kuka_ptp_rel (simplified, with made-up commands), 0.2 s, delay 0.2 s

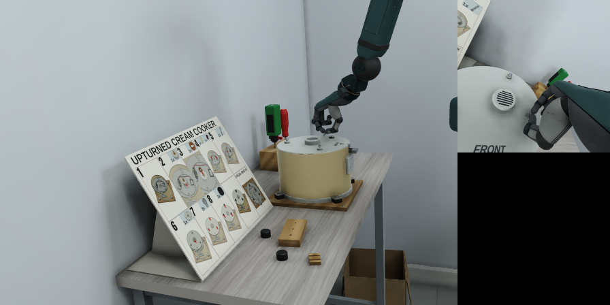R joints 76 29 131 -21 6, 199 -467 168, 8 -7 -99, 16 -98 8, 0, tips 18 36 106, 19 55 108, 7 44 67. Torso joints 720. Base. Camera 1092 635 499, -44 -86 -25, -87 48 -10

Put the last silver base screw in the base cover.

PTP_REL {A1 -0.27, A2 -0.19, A3 0.14, A4 -0.38, A5 -4.64}
GRIP(0.3)
